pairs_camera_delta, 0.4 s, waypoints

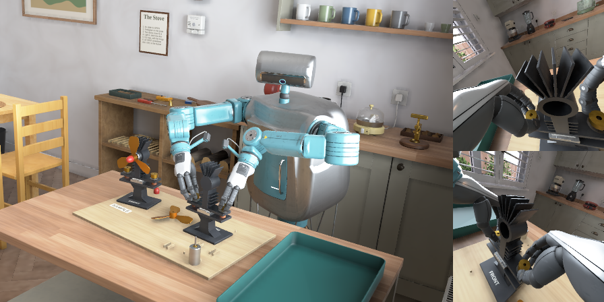R -101 135 1529, 34 92 19, -22 27 -94, 18, tips 15 30 124, 21 64 125, 4 63 125. L -9 161 1464, -41 87 29, 8 -28 96, 18, tips 16 -30 124, 21 -62 125, 4 -63 125. Base. Camera 707, 7 -95 -29

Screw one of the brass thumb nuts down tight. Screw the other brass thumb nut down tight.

R: position x=+2 y=+0 z=+0 rotation rx=-2.7 ry=+34.7 rz=+10.4 grip=-17 thumb thumb_x=+2 thumb_y=+18 thumb_z=-5 index index_x=+0 index_y=-12 index_z=-4 middle middle_x=+0 middle_y=-5 middle_z=-2 | L: position x=+2 y=+0 z=+0 rotation rx=-2.6 ry=+33.8 rz=+10.1 grip=-17 thumb thumb_x=+1 thumb_y=-18 thumb_z=-6 index index_x=-1 index_y=+13 index_z=-5 middle middle_x=+0 middle_y=+5 middle_z=-2 | base forward=+0 left=+0 turn_left=+0.0
